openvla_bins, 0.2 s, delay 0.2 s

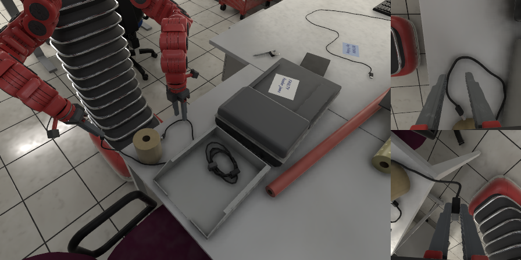R -350 13 825, 37 47 80, -91 -2 42, 14. L -58 -58 894, 3 66 75, 74 49 -46, 32. Camera 730, 2 -60 -80

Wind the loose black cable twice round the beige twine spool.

128 128 128 128 128 128 0 117 139 119 136 118 117 103
